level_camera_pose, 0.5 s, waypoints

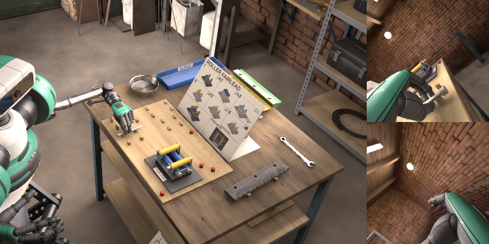R -254 843 634, 73 -12 68, 67 -11 -74, 96, tips 15 -12 123, 21 106 124, 4 106 125, -13 107 122, -28 104 102. L -148 1381 1486, 37 81 -45, -44 58 68, 5, tips 15 -37 124, 24 -57 125, 6 -57 125, -10 -40 59, -21 -40 54. Base. Camera 1417, 5 66 75, 100 -8 0
R437711408573488568567489426096t500500500i500500500m500500500r500500500l500500500 L463845622537581455456558568005t500500500i500500500m500500500r500500500l500500500 B500500500

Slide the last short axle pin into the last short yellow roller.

L465833615537581454456559568000t501484494i498508497m500507496r500499497l500499498
